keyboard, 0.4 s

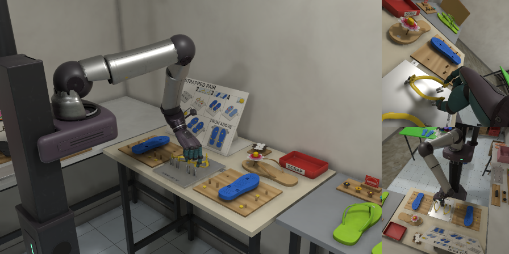R -15 741 1414, -2 100 -2, 68 0 -73, 30, tips 15 16 124, 15 77 126, 7 44 64, -10 42 58, -22 41 52. Base. Camera 800, -1 38 92, 100 3 0

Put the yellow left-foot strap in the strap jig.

> f10 x15
